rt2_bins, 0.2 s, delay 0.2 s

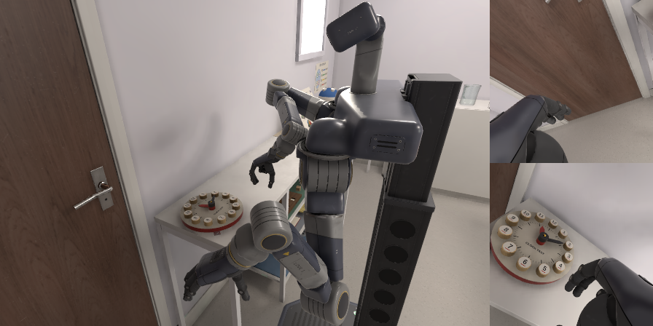R 332 -43 943, 0 0 -100, 99 -17 0, 46, tips 15 16 125, 24 77 125, 7 77 125, -10 40 66, -22 39 59. L 251 426 930, 0 0 -100, -98 -20 0, 96, tips 15 12 123, 21 -106 124, 4 -106 125, -13 -107 122, -28 -104 102. Base. Camera 11 767 1430, 40 -82 -42, -91 -42 -4

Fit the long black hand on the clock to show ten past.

0 128 128 128 128 128 127 133 128 128 128 128 128 128 128 128 128 128 128 128 128 128 128 128 128 128 128 128 128 0 128 128 128 128 128 128 128 128 128 128 128 128 128 128 128 128 128 128
